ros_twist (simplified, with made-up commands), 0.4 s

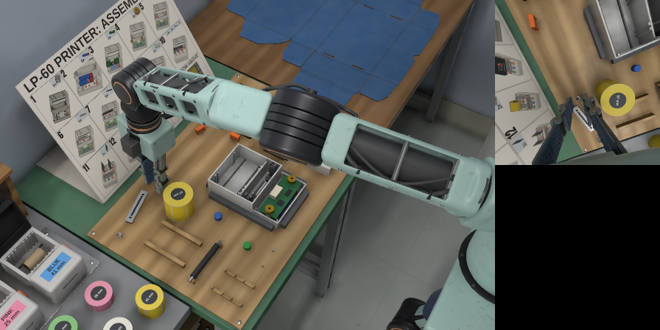R 691 74 39, 1 0 -100, -99 15 -1, 23. Base. Camera 120 628 1093, 32 -52 -79, -85 -53 0

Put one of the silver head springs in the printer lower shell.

twist: {linear: {x: 0.000, y: 0.001, z: -0.020}, angular: {x: 0.00, y: 0.00, z: 0.00}}
gripper: {position: 0.023}
cmd_vel: {linear: {x: 0.000, y: 0.000}, angular: {z: 0.000}}
